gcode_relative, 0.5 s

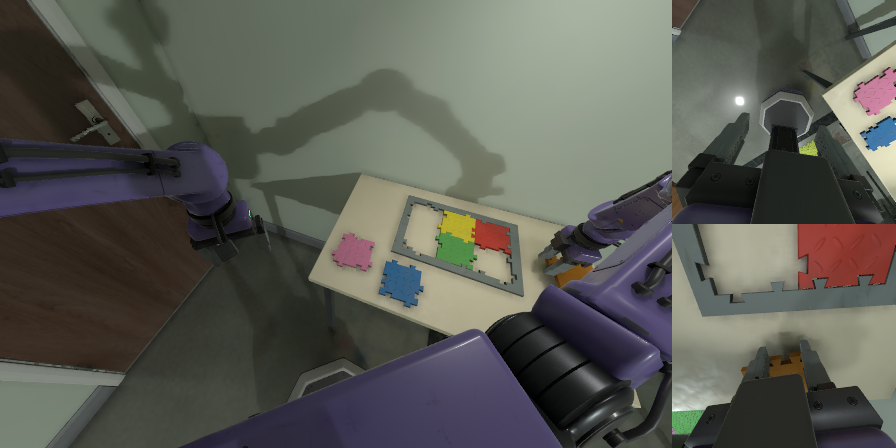R 220 -714 46, 0 0 -100, 83 -56 0, 45. L 414 90 227, 0 0 -100, 0 -100 0, 94. Base. Camera 121 -23 638, 58 -19 -79, -31 -95 0

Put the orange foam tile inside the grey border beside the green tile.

T1 G91 G1 X1.8 Y1.5 Z-0.1 A0.1 B0.0 C-0.5 S34.7
